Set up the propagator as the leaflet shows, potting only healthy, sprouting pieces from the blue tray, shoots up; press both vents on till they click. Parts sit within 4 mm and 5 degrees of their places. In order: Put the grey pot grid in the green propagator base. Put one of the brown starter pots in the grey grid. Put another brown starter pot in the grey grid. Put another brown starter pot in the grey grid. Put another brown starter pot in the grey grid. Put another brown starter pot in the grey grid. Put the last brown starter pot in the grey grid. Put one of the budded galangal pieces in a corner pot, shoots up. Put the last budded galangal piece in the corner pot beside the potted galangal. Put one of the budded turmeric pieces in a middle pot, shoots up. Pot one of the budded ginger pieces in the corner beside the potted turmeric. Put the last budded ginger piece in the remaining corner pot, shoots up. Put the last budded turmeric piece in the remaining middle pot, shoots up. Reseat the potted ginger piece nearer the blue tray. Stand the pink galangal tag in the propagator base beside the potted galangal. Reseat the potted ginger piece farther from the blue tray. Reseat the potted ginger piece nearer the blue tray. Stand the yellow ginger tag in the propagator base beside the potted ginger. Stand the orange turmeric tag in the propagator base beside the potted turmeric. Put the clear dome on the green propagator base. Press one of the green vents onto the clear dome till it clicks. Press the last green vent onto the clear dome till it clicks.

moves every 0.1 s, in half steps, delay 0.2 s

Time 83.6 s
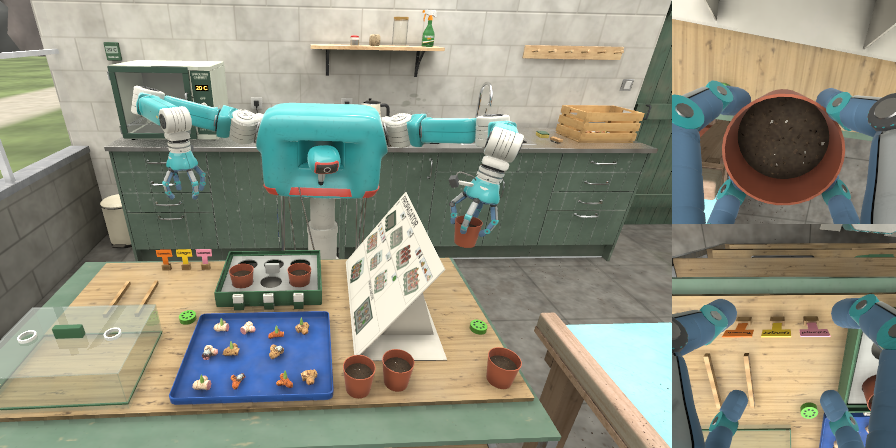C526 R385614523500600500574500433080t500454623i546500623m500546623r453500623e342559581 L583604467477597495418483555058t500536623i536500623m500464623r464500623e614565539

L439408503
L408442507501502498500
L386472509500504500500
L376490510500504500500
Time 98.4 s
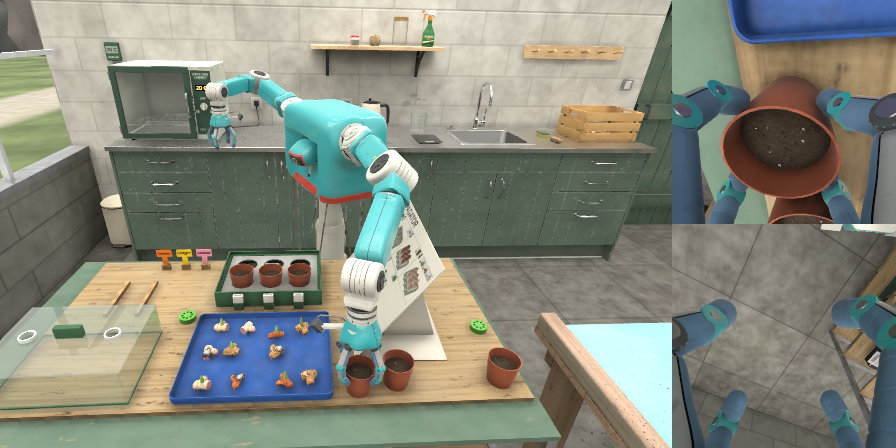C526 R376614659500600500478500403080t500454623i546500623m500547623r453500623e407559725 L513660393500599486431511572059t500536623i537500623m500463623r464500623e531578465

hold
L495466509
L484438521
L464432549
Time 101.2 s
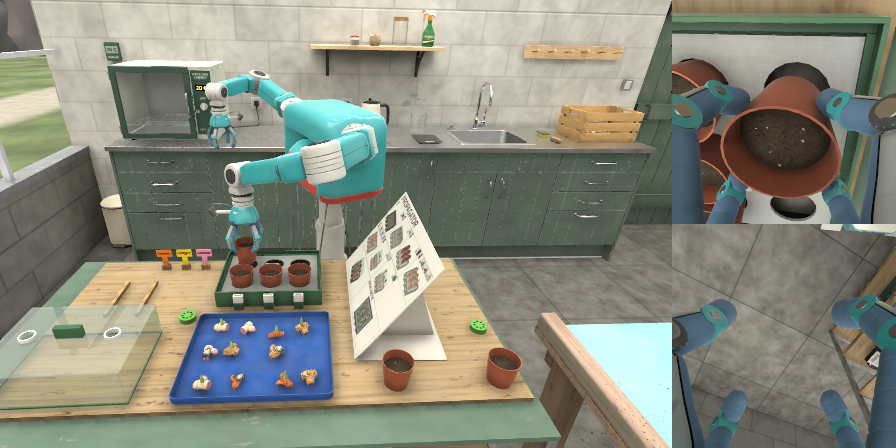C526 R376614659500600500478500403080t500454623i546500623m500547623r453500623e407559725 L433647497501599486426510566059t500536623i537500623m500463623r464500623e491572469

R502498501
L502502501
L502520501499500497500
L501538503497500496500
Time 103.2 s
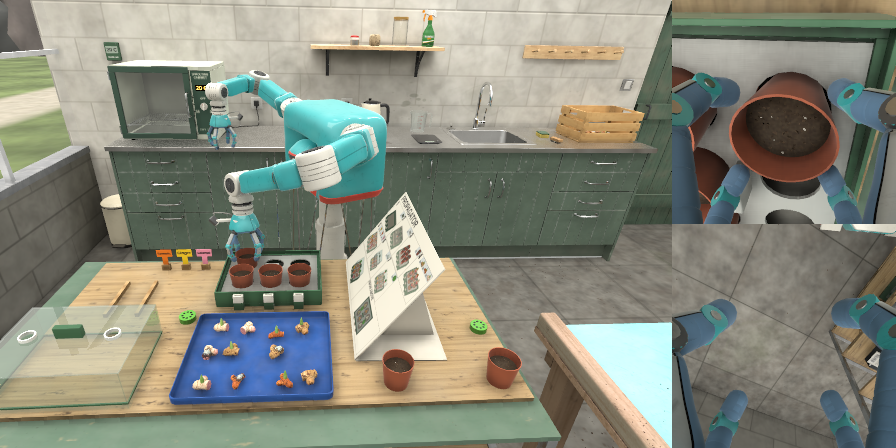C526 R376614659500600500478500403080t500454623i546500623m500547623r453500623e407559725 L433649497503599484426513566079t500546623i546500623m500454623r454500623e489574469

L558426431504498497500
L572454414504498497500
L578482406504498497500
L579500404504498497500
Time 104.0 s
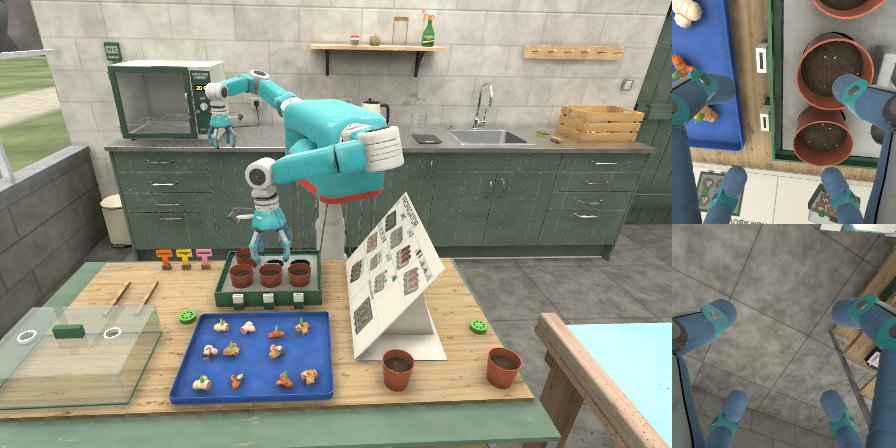C526 R376614659500600500478500403080t500454623i546500623m500547623r453500623e407559725 L462635462507599490424511565081t500547623i547500623m500453623r453500623e528563466

L579512404504500497500
L579510404504500497500
L579510404504498497500
L579510404504498497500
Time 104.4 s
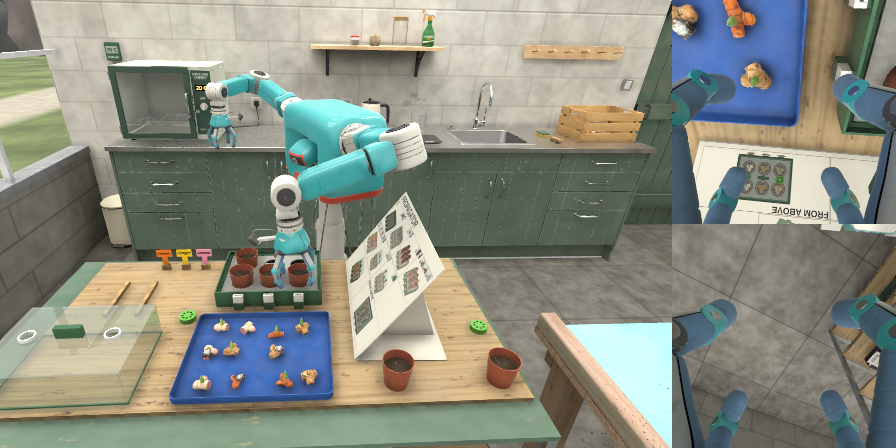C526 R376614659500600500478500403080t500454623i546500623m500547623r453500623e407559725 L480637440509599494424511564081t500547623i547500623m500453623r453500623e539562469

L580510403
L580512403502498496500
L579512404504498497500e478516490
L578512408504500497500e468522487
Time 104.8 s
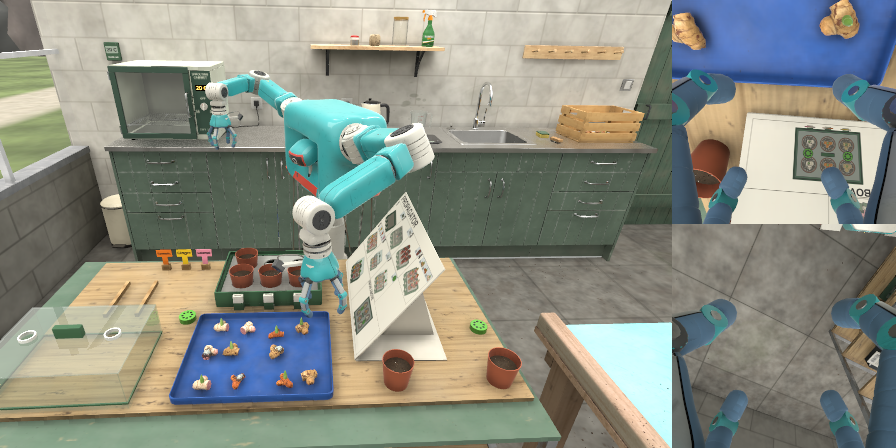C526 R377614659500600500478500403080t500454623i546500623m500547623r453500623e407559725 L498640419511599497423510563081t500547623i547500623m500453623r453500623e540564469

L576508414501500498500
L579510427502498496500
L586512442502498496500
L594514460502500496500
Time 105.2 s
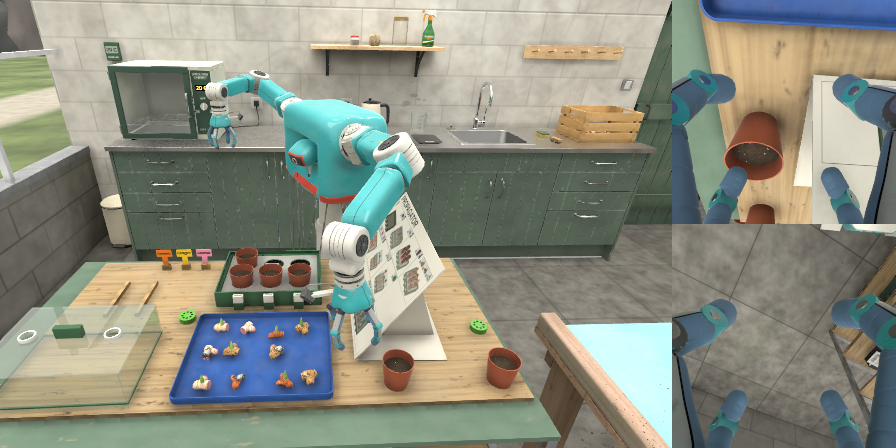C526 R376614659500600500478500403080t500454623i546500623m500547623r453500623e407559725 L515643400512599500423509563081t500547623i547500623m500453623r453500623e532571466

L587510486501500498500
L561506513501498498500
L535500519
L512498511
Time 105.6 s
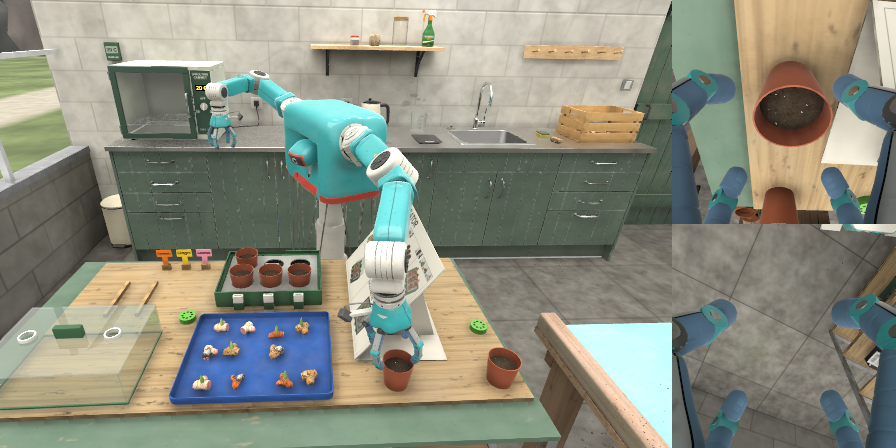C526 R377614659500600500478500403080t500454623i546500623m500547623r453500623e407559725 L532646397514599502422510562081t500547623i547500623m500453623r453500623e534576466

hold
hold
L500502500t500499500i499500500m500501500r501500500
L502528501t500494500i495500500m500505500r506500500
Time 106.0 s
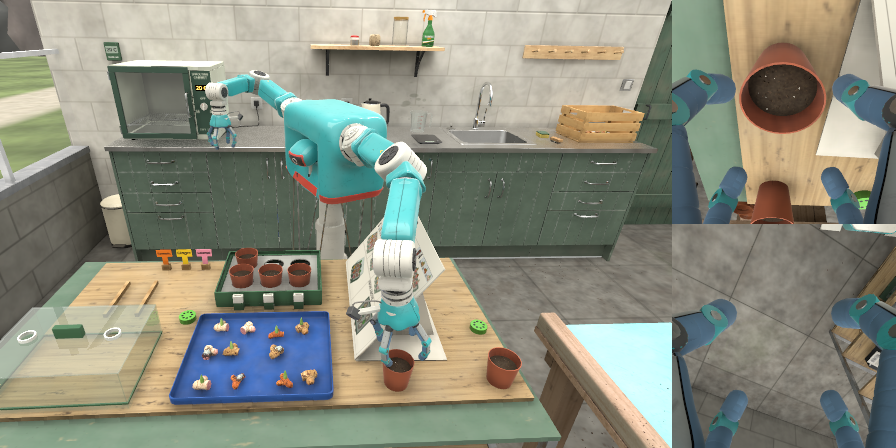C526 R376614659500600500478500403080t500454623i546500623m500547623r453500623e407559725 L533646398514599502422510562081t500547623i547500623m500453623r453500623e536574466

L500556500
L498560499t500495500i495500500m500505500
L500548500499500502500t500495500i495500500m500505500r505500500
L502526501t500495500i495500500m500505500r505500500
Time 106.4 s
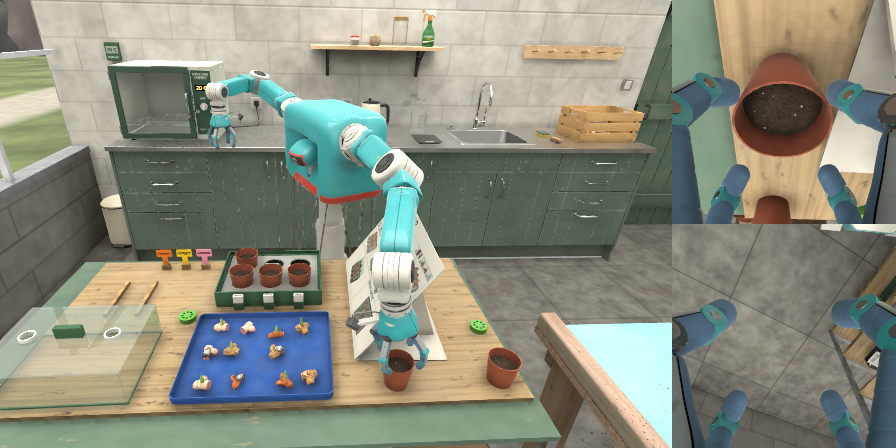C526 R376614659500600500478500403080t500454623i546500623m500547623r453500623e407559725 L533656398514599502422510562071t500542623i543500623m500457623r458500623e534580465

Lt500495500i495500500m500505500
Lt500496500i496500500m500505500r505500500
Lt500499500i496500500m500505500r505500500
Lt500501500i501500500m500499500
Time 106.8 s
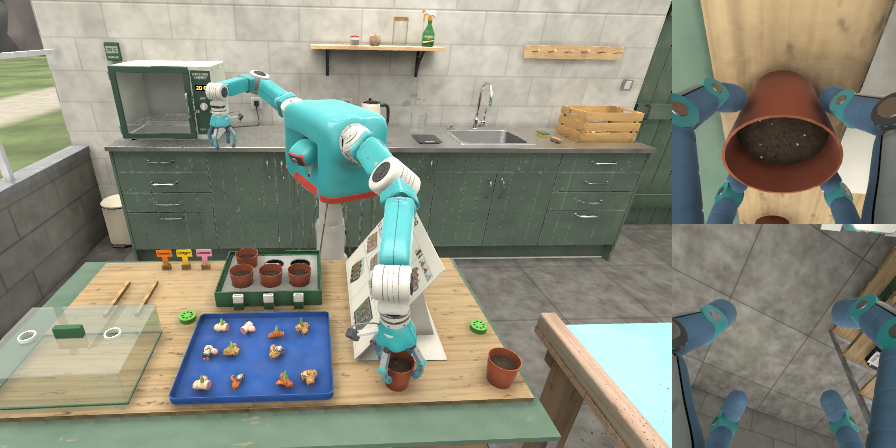C526 R377614659500600500478500403080t500454623i546500623m500547623r453500623e407559725 L533660398513599502422510562062t500537623i538500623m500462623r462500623e533583465

Lt500496499i494500499m500506499r505500499
Lt500491498i487500498m500512497r511500498
Lt500487497i481500496m500519495r517500495
hold
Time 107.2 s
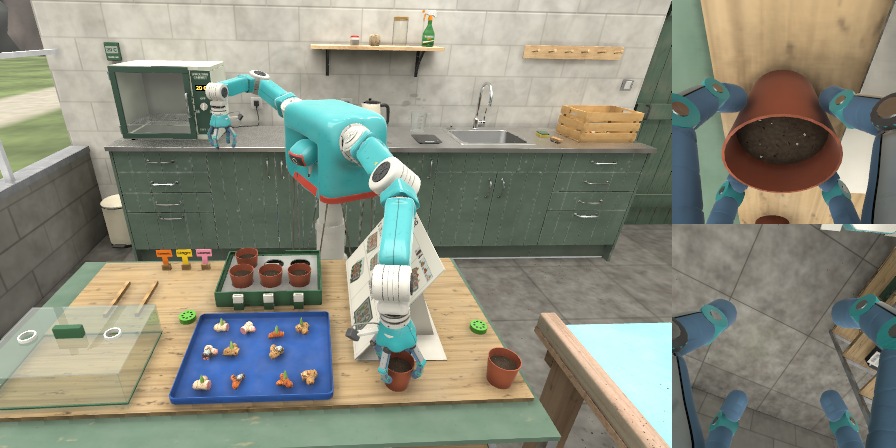C526 R377614659500600500478500403080t500454623i546500623m500547623r453500623e407559725 L533660398513599502422510562060t500537623i538500623m500463623r464500623e533583465

Lm500517496
Li484500496
hold
L500492500
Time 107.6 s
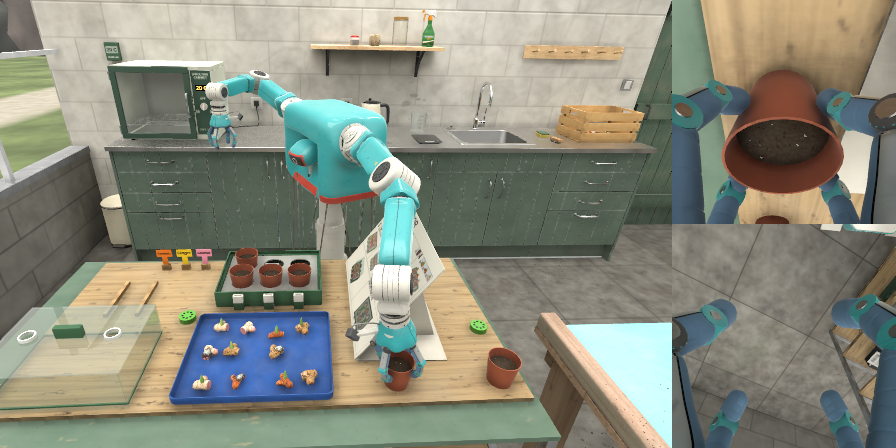C526 R376614659500600500478500403080t500454623i546500623m500547623r453500623e407559725 L533660398513599502422510562059t500536623i536500623m500463623r464500623e533583465

L498462499
L497428496
L490400485500502500500
L474394477
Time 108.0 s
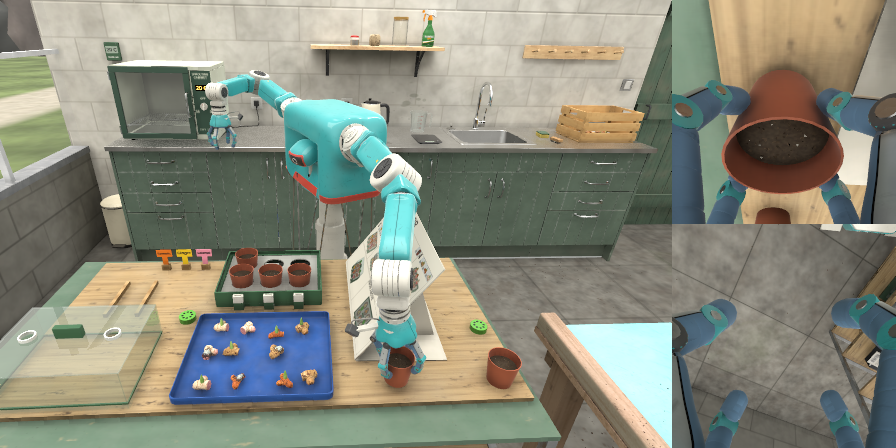C526 R376614659500600500478500403080t500454623i546500623m500547623r453500623e407559725 L533652398513599502422510562059t500536623i536500623m500463623r464500623e535578465

L442428489
L419468511
L426488535
L447494555500502500500
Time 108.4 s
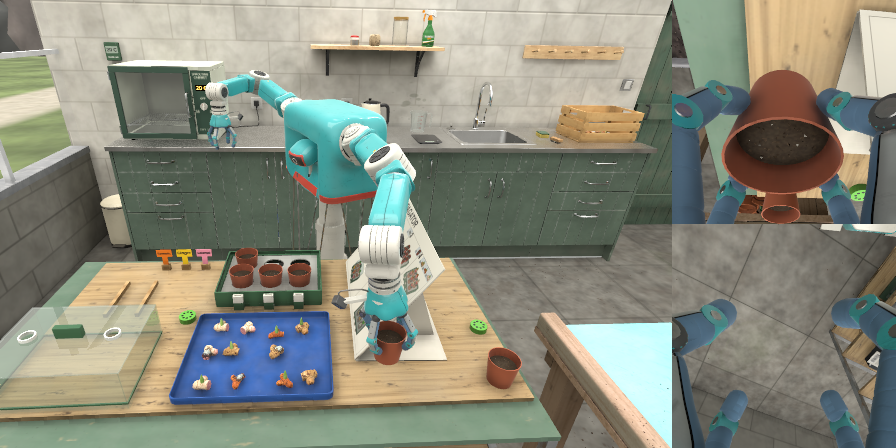C526 R376614659500600500478500403080t500454623i546500623m500547623r453500623e407559725 L521637396513599502423509563059t500536623i536500623m500463623r464500623e529573465

L455494566
L447494580
L436496597
L431494606500502500500
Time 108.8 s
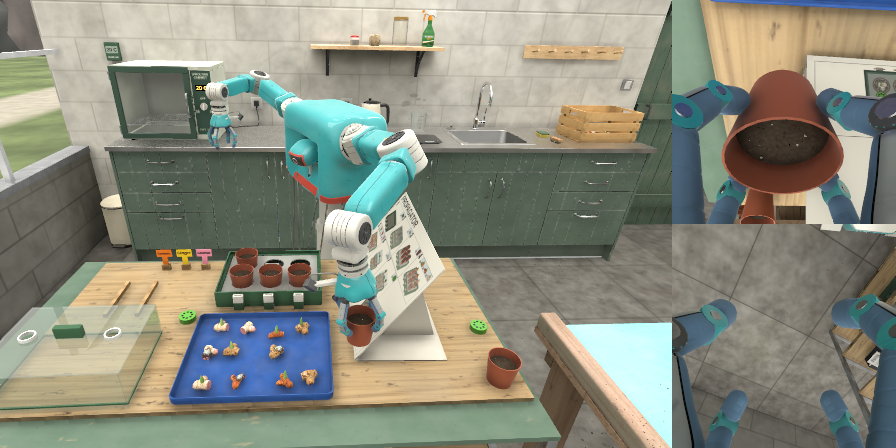C526 R377613659500600500478500403080t500454623i546500623m500547623r453500623e407559725 L509636410514599501423510564059t500536623i536500623m500463623r464500623e539565468

L432494609
L434494610502502501500
L434494610m499517496
L432494609m499517496e486494497
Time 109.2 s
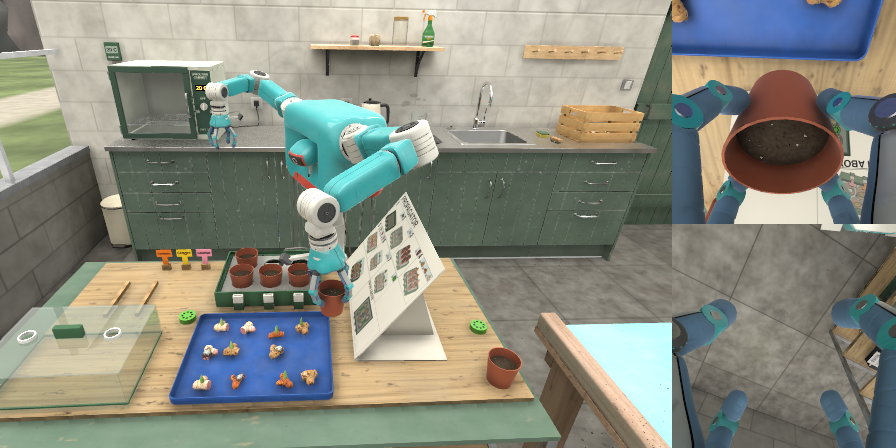C526 R377614659500600500478500403080t500454623i546500623m500547623r453500623e407559725 L494635434514599501424510565059t500536623i536500623m500463623r464500623e544561471

L433494607m499517496e474496493
L433494607502502501500m498517496e467500489
L434496608m498517496e458504486
L434494610m498517496e442506485
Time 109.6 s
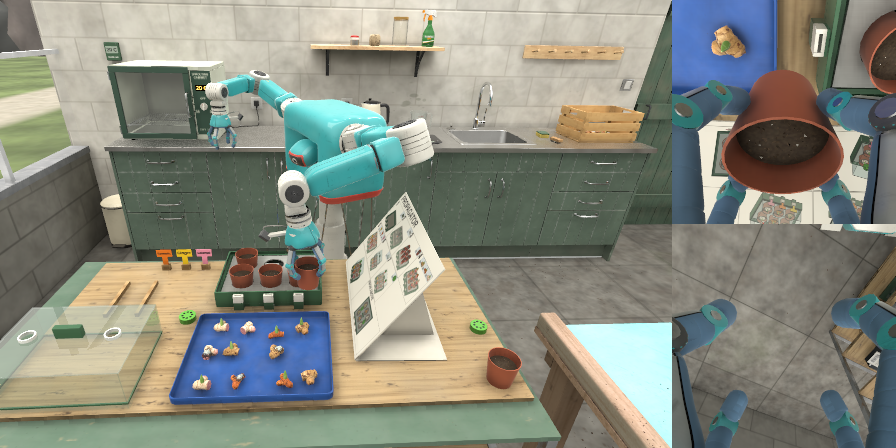C526 R376614659500600500478500403080t500454623i546500623m500547623r453500623e407559725 L479635457514599501425510565059t500536623i536500623m500463623r464500623e539560470

L432494609500502500500m498517496e433506484
L432498609m498516496e419508486
L435502606m498516496
L441522595m498516496
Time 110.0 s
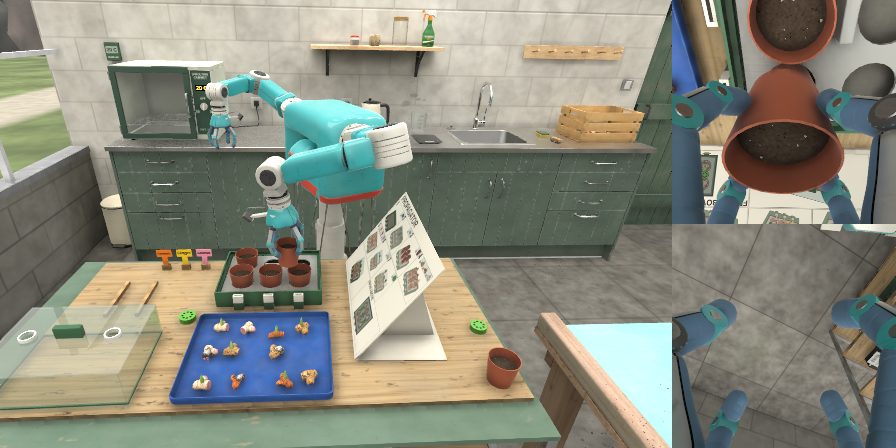C526 R376613659499600500478500403080t500454623i546500623m500547623r453500623e407559725 L464634481514599501426510566058t500535623i536500623m500464623r464500622e524562466

L452546581m498516496
L472554551502502501500i484499496m498516496
L489550519i484499496m498516496r516499496
L501532503i484499496m498516496r516499496
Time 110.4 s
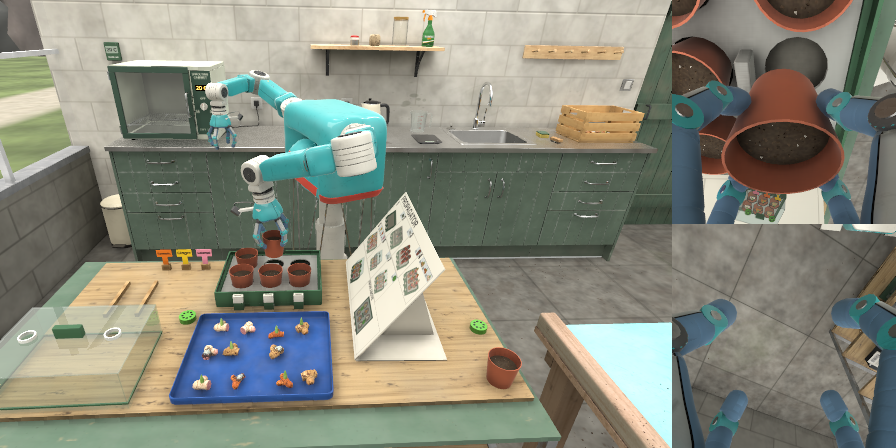C526 R376614659500600500478500403080t500454623i546500623m500547623r453500623e407559725 L453643498514599501426510567058t500535623i536500623m500464623r464500622e506568465

Lm497516496r516499496
Li485499496m497516496r516499496
Li485499496m497516496r516499496
L502498501i484499496m497516496r516499496
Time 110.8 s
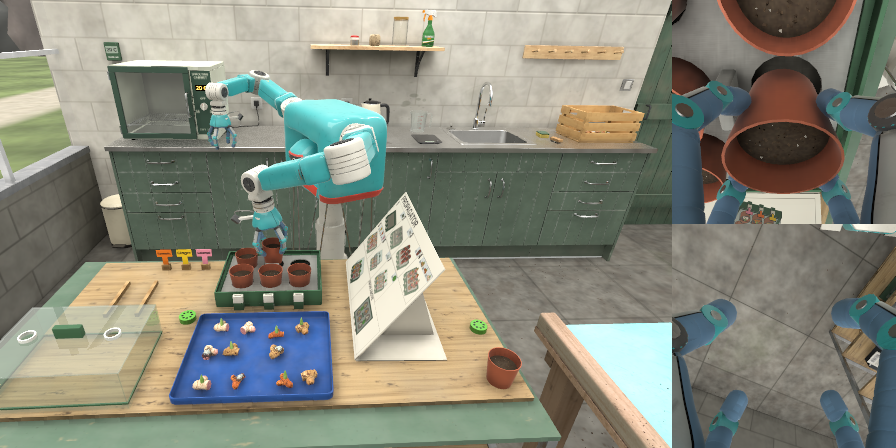C526 R376614659500600500478500403080t500454623i546500623m500547623r453500623e407559725 L453647498514599501426509567058t500535623i536500623m500464623r464500623e505570465

L501514503499500497500i484499496m497516496r516499496
L498536504499500493500i485499496m497516496r517499496
L498540504499500493500i485499496m497516496r517499496e470518504
L501534503501500494500i485499496m497516496r517499496
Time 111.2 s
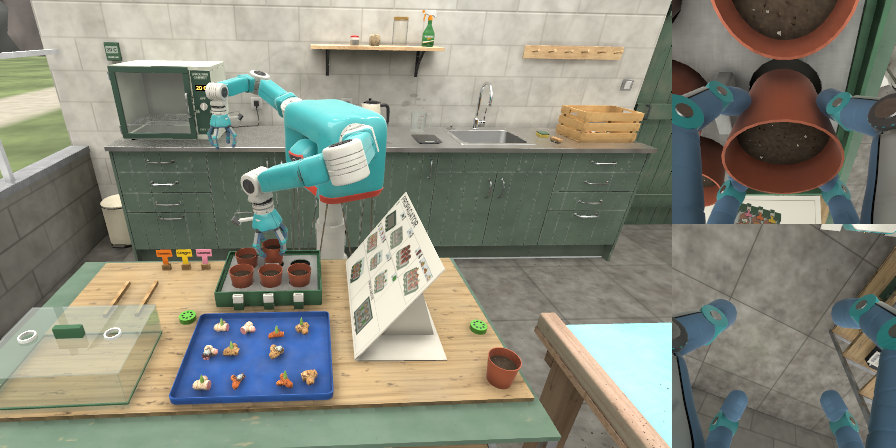C526 R377614659499600500478500403080t500454623i546500623m500547623r453500623e407559725 L453651499516599501427511567058t500535623i536500623m500464623r464500623e502572465

L502518501i485499496m497516496r517499496
Li485499496m497516496r517499495
Li485499496m497516496r517499495
Li485499496m497516496r517499495
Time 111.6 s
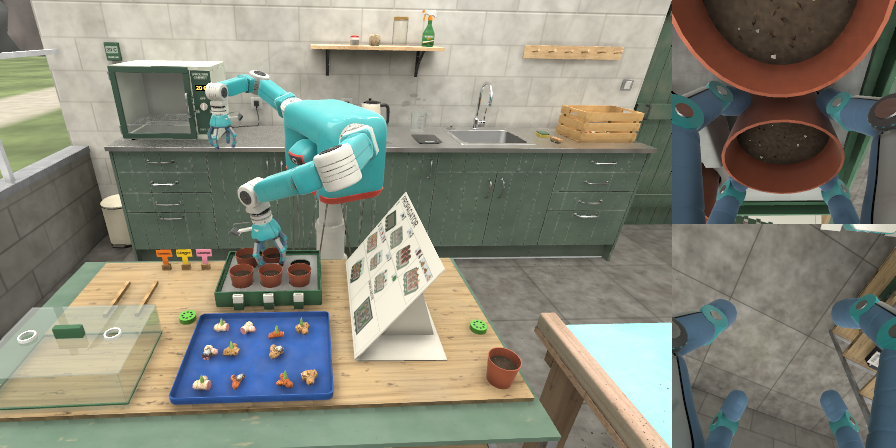C526 R377614659500600500478500403080t500454623i546500623m500547623r453500623e407559725 L453656499519598501427513567058t500535623i536500623m500464623r464500623e500574466

L500498500t500491498i487499497m497514497r515499496
Lt500496499i495500499m499506499r506500499
L502500501t500501500i501500500m500499500r499500500
Lt500502500i502500500m500498500r498500500
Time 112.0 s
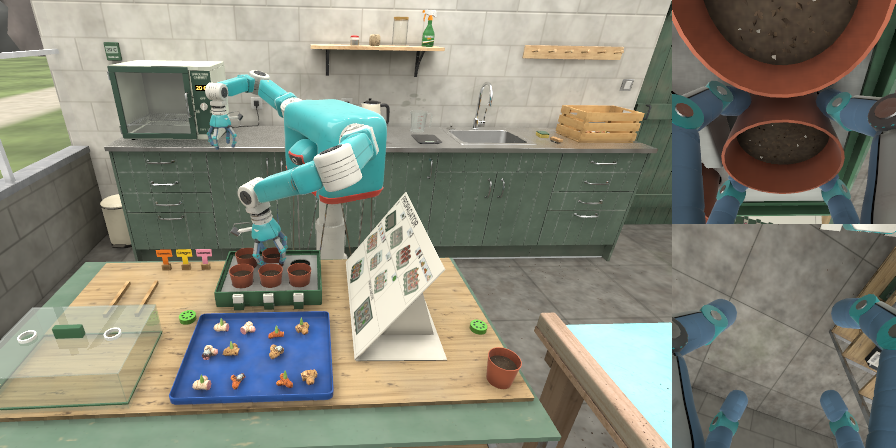C526 R376614659500600500478500403080t500454623i546500623m500547623r453500623e407559725 L452656499519598501427513567059t500535623i536500623m500463623r464500623e500574466

L502498501t500503500i503500500m500497500r497500500
L500496500t500504500i504500500m500496500r496500500
L500492500t500509500i509500500m500491500r491500500
L502468501t500509500r491500500
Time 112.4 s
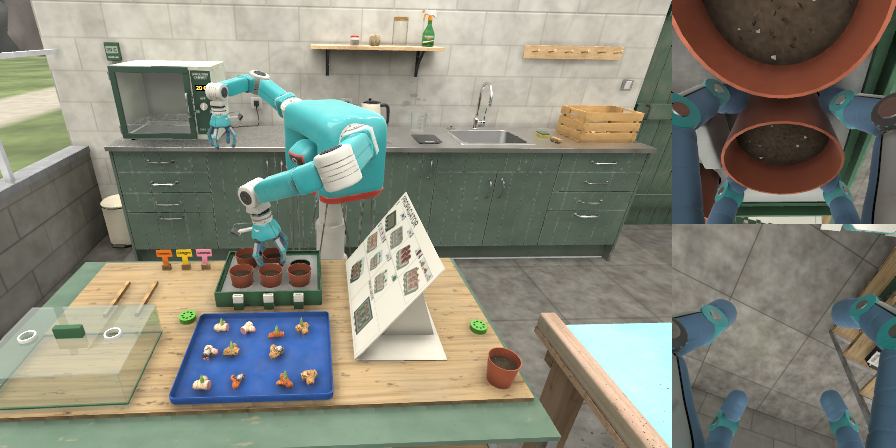C526 R376614659500600500478500403080t500454623i546500623m500547623r453500623e407559725 L452657499519598501427513567065t500539623i539500623m500460623r461500623e500574466

L503440499499500502500
L517418486499500511500
L537408470499500518500
L560432453498500520500
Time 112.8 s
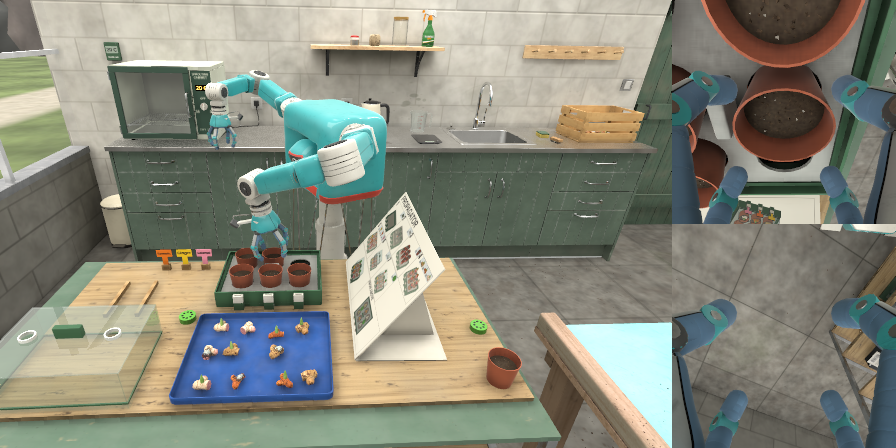C526 R376614659500600500478500403080t500454623i546500623m500547623r453500623e407559725 L453645498515599501427511567081t500547623i546500623m500453623r453500623e506568465

L572474443499500518500
L561504451500500513500
L538518468500500509500
L518514485
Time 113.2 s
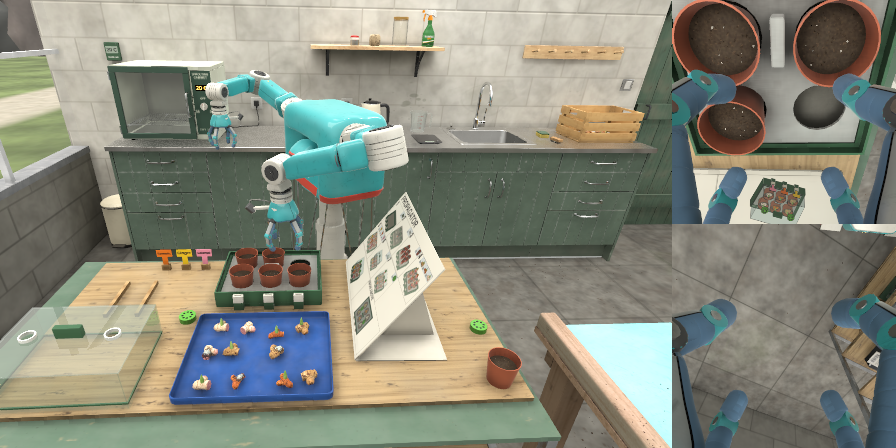C526 R377613659500600500478500403080t500454623i546500623m500547623r453500623e407559725 L467638487502600500426501567081t500548623i547500623m500453623r453500623e531562467

L507504495
hold
hold
L500498500
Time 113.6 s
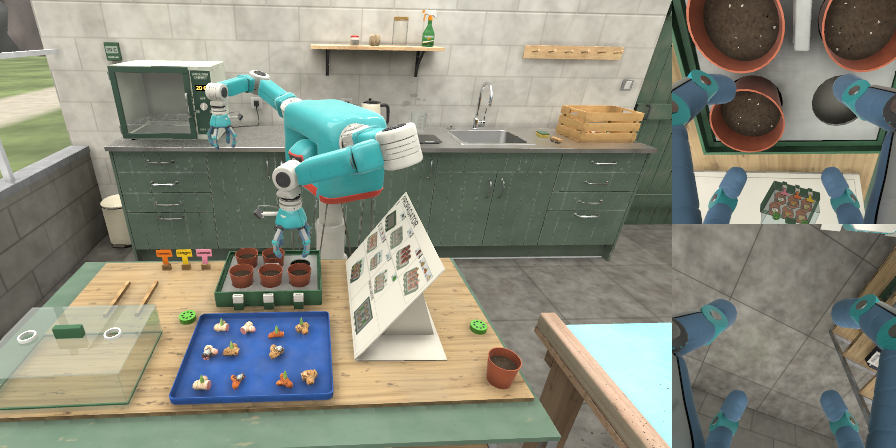C526 R376614659500600500478500403080t500454623i546500623m500547623r453500623e407559725 L469640485500600500426500567081t500548623i547500623m500453623r453500623e535562468

B493499501
B478499503
B464500502
B456501497
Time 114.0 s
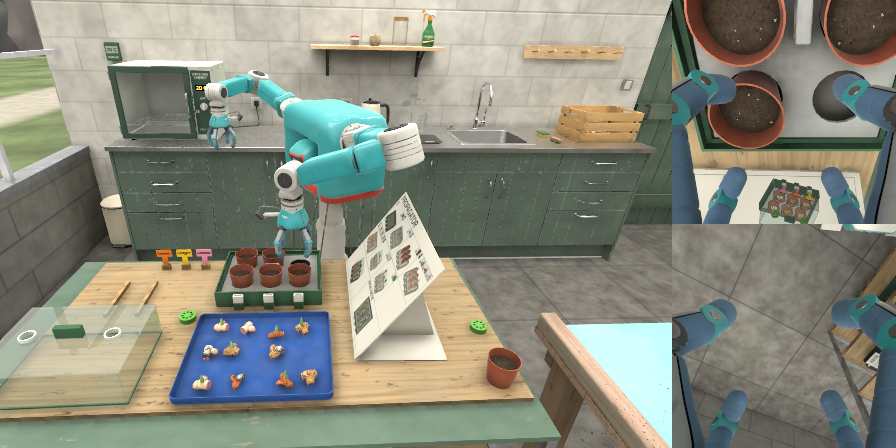C526 R378614658500600501480501402080t500454623i546500623m500547623r453500623e408559725 L474640486501600500424501565081t500548623i547500623m500453623r453500623e542562471

B454502500
R497500496 B460502501
B471502502
hold
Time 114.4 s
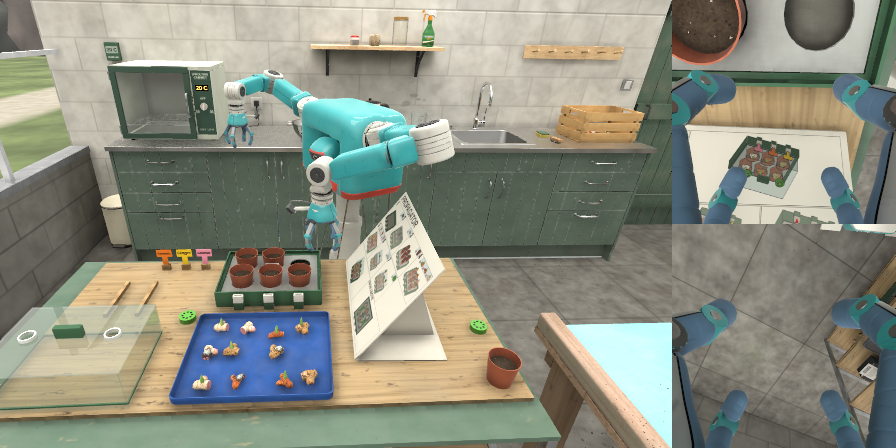C526 R396613668499600500480500402080t500454623i546500623m500547623r453500623e424559734 L493640496500600500424500565081t500548623i547500623m500453623r453500623e558562480

hold
hold
hold
hold
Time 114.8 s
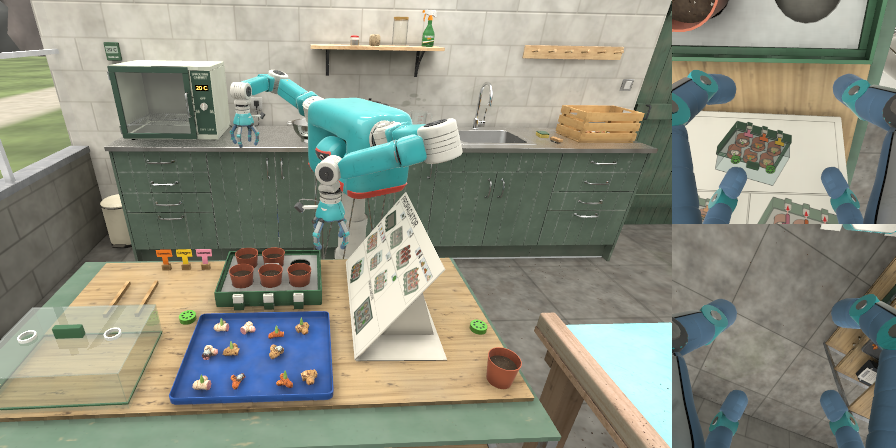C526 R398614669500600500480500402080t500454623i546500623m500547623r453500623e427559736 L495640497500600500424500565081t500548623i547500623m500453623r453500623e561562482

hold
hold
hold
hold
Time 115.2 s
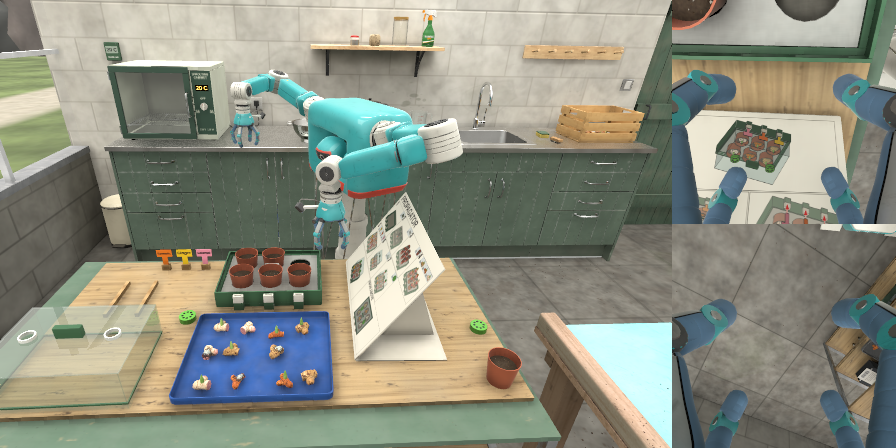C526 R398614669500600500480500402080t500454623i546500623m500547623r453500623e427559736 L495640497500600500424500565081t500548623i547500623m500453623r453500623e561562482

hold
L521476482498498499500 B500500500
L540452460496498498500
L557434445494496499500
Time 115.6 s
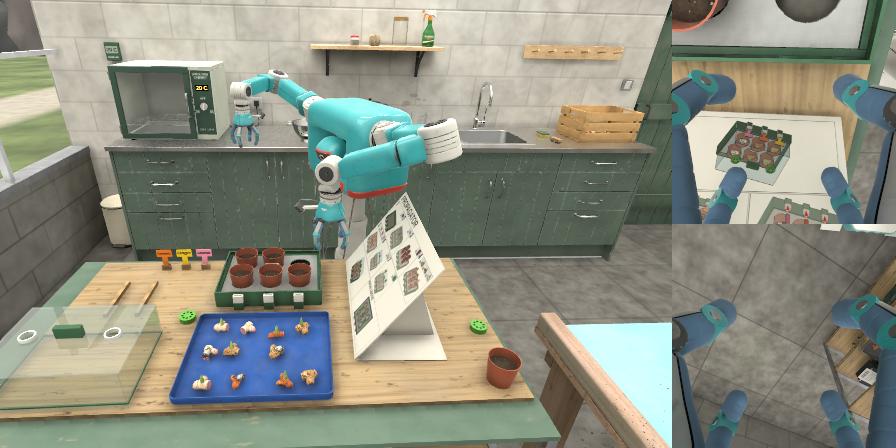C526 R398614669500600500480500402080t500454623i546500623m500547623r453500623e427559735 L497638495501600499424501565081t500548623i547500623m500453623r453500623e563561483

L568424434492496498500
L570420429492496498500
L570420429492494498500
L570422429492494498500
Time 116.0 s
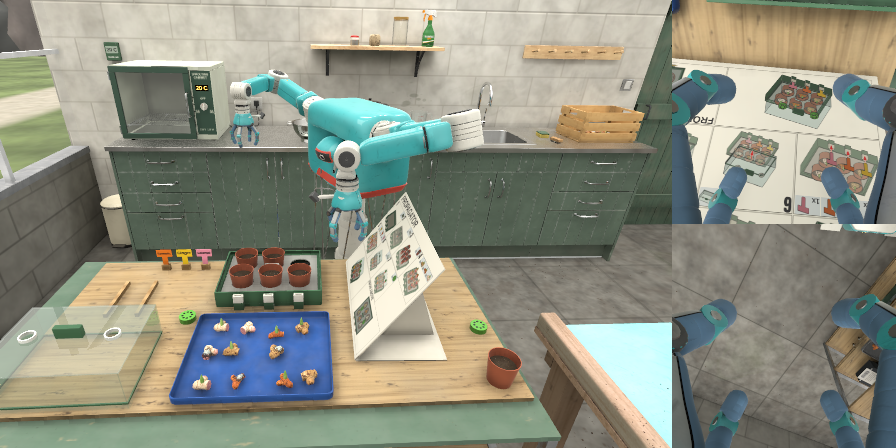C526 R398614669500600500480500402080t500454623i546500623m500547623r453500623e427559735 L511623481502600494422505562081t500548623i547500623m500453623r453500623e580556492

L571424427492496498500
L575430425493496496500e537502529
L576438423493496496500
L581448419492494498500
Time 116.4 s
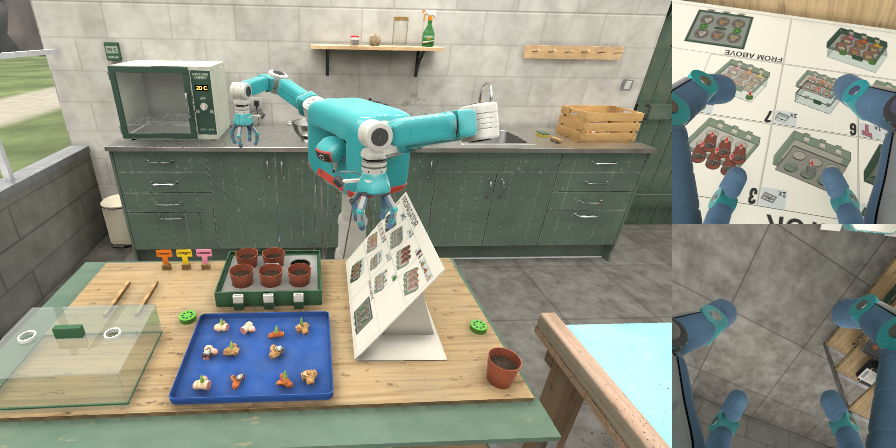C526 R398614669500600500480500402080t500454623i546500623m500547623r453500623e427559735 L527606465503599489420509559081t500548623i547500623m500453623r453500623e591554500

L584458416492494498500
L587468415492496498500
L588480414492496498500
L590492410492494498500e499504497
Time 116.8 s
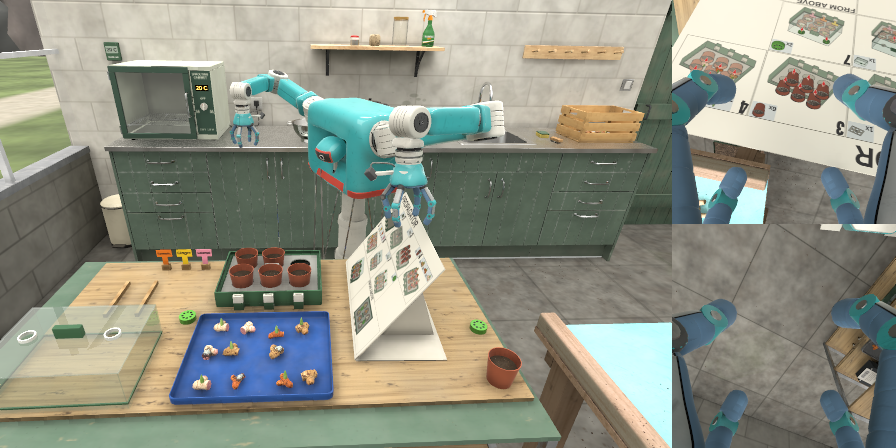C526 R398614669500600500480500402080t500454623i546500623m500547623r453500623e427559735 L545597447505599484418513555081t500548623i547500623m500453623r453500623e595554504

L587502411492496498500e494508490
L587510411490496497500e488506484
L586516413490496497500e480506478
L585526414492496498500
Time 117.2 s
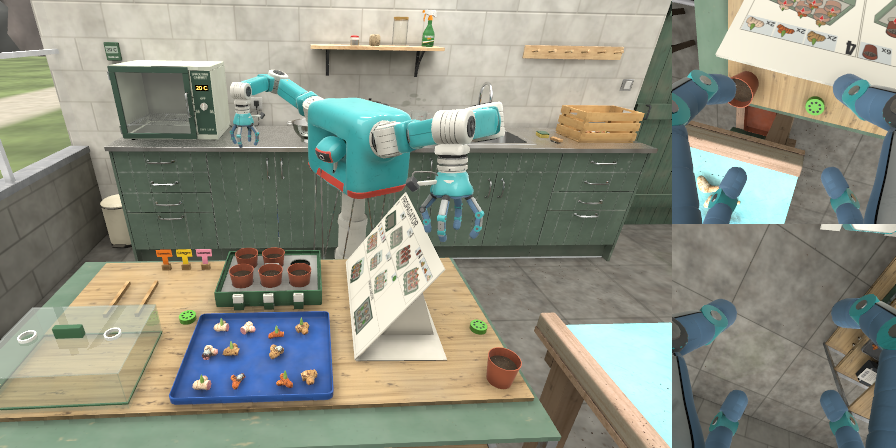C526 R398614669499600500480500402080t500454623i546500623m500547623r453500623e427559736 L565597427507598479416517551081t500548623i547500623m500453623r453500623e593555502

L583540418491494500500
L570566429491496500500
L557588442490496497500
L539604458490496497500
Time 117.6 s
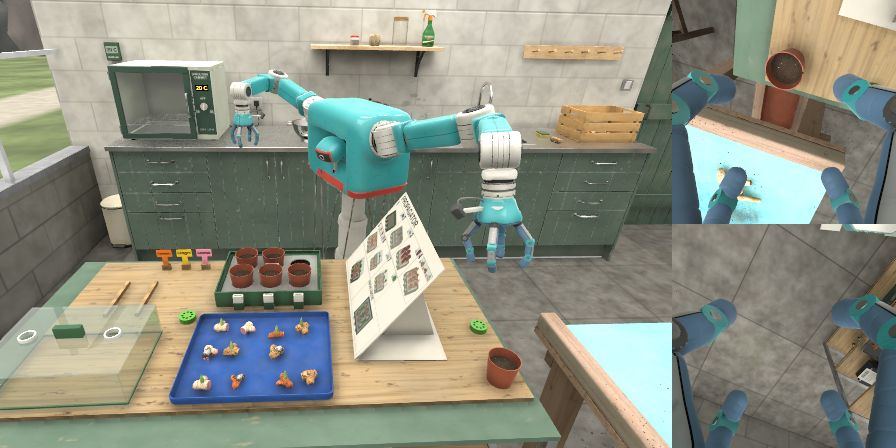C526 R398614669500600500480500402080t500454623i546500623m500547623r453500623e427559736 L583607409508596474414520547081t500548623i547500623m500453623r452500623e586557495

L526616473491496500500
L515618485493496501500
L508610493496496500500
L505586498
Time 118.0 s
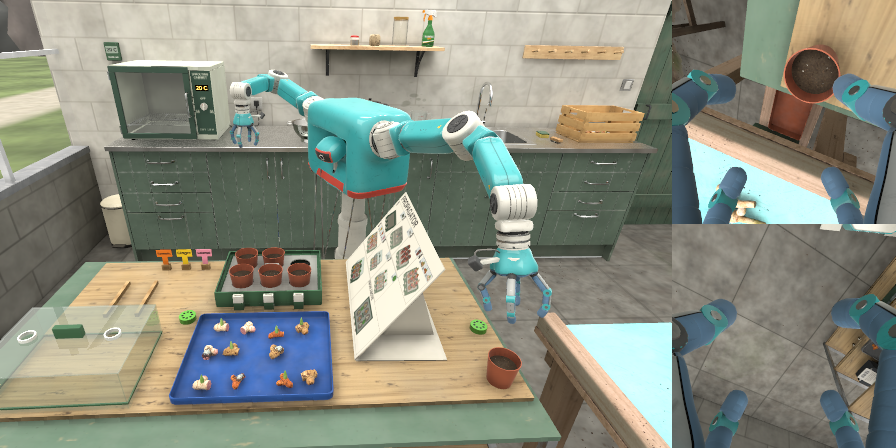C526 R398614669500600500480500402080t500454623i546500623m500547623r453500623e427559736 L589632402510594468413523543081t500548623i547500623m500453623r452500623e578562489

L504558500
L502528501
L501508503
hold
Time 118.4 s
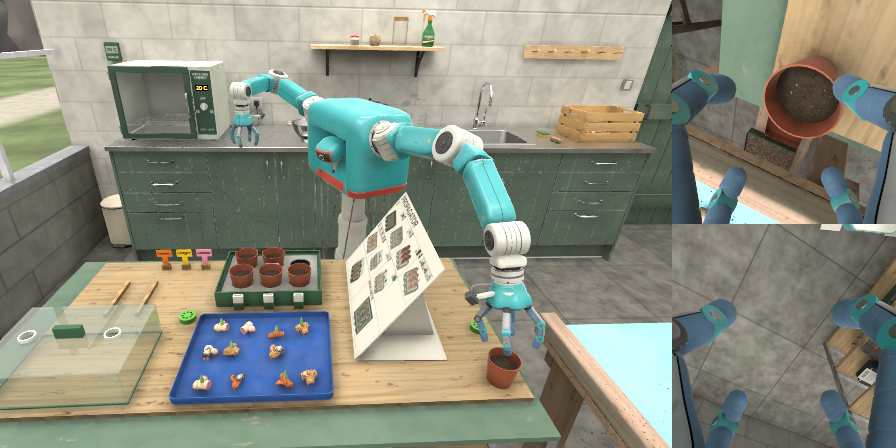C526 R398614669500600500480500402080t500454623i546500623m500547623r453500623e427559736 L590646402510594468413524542081t500548623i547500623m500453623r452500623e573567485

hold
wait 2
L501530498t500494500i495500500m500505500r505500500
L499562497
L498568495498502499500i495500500m500505500r505500500
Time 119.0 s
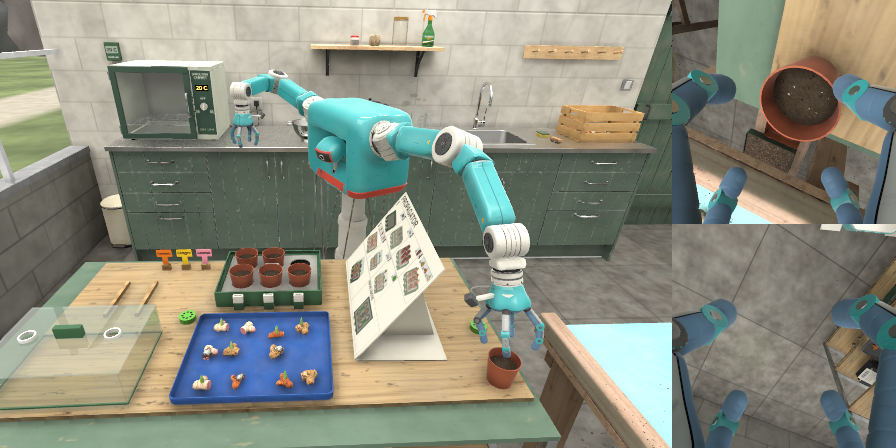C526 R398614669500600500480500402080t500454623i546500623m500547623r453500623e427559735 L590646402510594468412524542081t500547623i547500623m500453623r453500623e572569484

L500552496t500495500i495500500m500505500r505500500
L502526501t500495500i495500500m500505500r505500500
L502506501i495500500m500505500r505500500
Lt500496500i496500500m500505500r505500500
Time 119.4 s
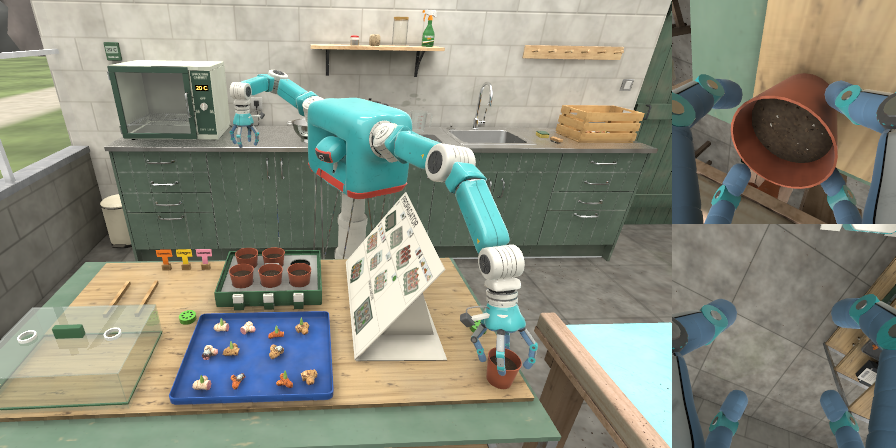C526 R398614669500600500480500402080t500454623i546500623m500547623r453500623e427559735 L590660401510594467413525543068t500540623i541500623m500458623r458500623e569578482

Lt500496500i495500500m500505500r505500500
Lt500499500i500500501m500500501r505500500
Lt500498500i496500500m500505500
Lt500493499i489500498m500512498r511500498
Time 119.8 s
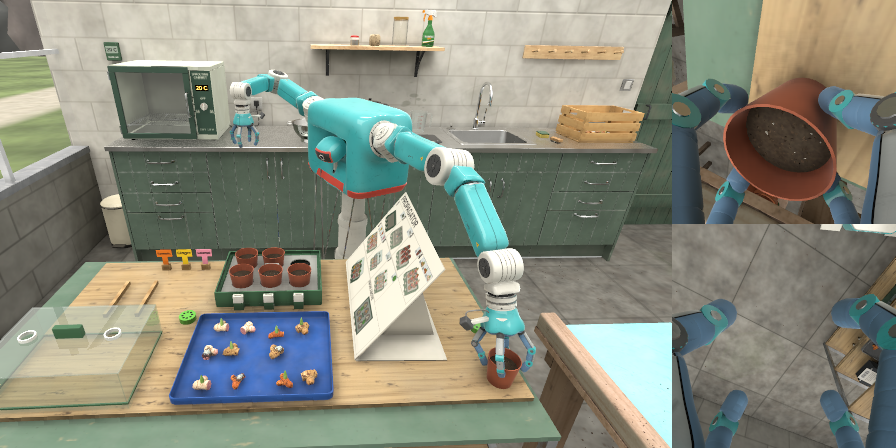C526 R398614669500600500480500402080t500454623i546500623m500547623r453500623e427559735 L590660401510594467413525543061t500537623i538500623m500462623r462500623e569578482

Lt500488497i481500495m500518495r516500496
Lr517500495
Lm500517495
hold
